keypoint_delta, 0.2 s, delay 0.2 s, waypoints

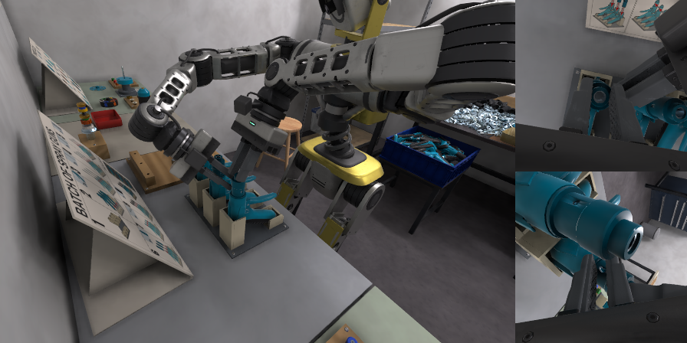R -35 346 470, 79 61 -4, 56 -71 42, 12. L -16 304 446, -37 88 -28, -60 0 80, 19. Base. Camera 497, 5 56 83, 100 -8 0

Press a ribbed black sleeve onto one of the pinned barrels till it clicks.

R491493501500500500500500500 L500500500506501492494501508 B499500500
